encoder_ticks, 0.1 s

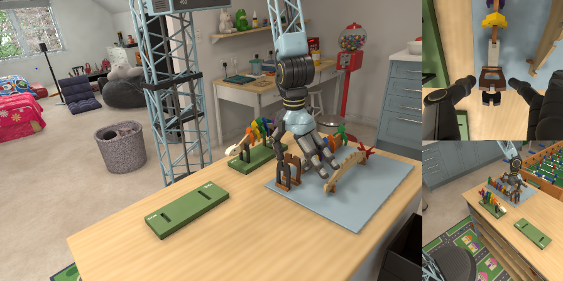R joints 2 83 -17 72 37 29 -35, 795 -156 92, 2 0 -100, 100 -2 2, 69, tips 0 -48 176, 30 122 159, 0 45 178, -30 122 159. Torso joints 926. Camera 1201 -792 542, -71 55 -44, 65 75 -10
2066,2992,1855,2867,2464,2380,1648,69,0,-48,176,30,122,159,0,45,178,-30,122,159,926

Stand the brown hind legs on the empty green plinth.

2068,2999,1858,2861,2465,2374,1647,62,0,-47,176,30,125,157,0,44,178,-30,125,157,926
